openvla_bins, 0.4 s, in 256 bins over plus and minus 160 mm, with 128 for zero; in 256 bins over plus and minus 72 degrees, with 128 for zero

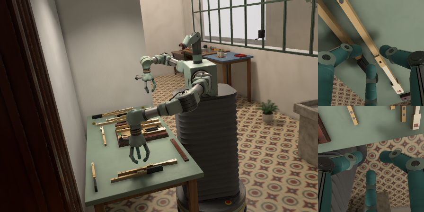R -78 -125 2156, 12 94 31, 45 -33 83, 32, tips 0 -24 147, 20 12 147, -21 12 146. L -101 284 1414, 11 94 31, -24 -28 93, 32, tips 0 24 147, 21 -12 147, -21 -12 147. Base. Camera 771, -12 -94 -31

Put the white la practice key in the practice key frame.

128 128 128 128 128 128 57 128 128 128 128 128 128 128 128 128 131 157 133 128 128 128 59 128 128 128 128 128 128 128 128 128 128 128 128
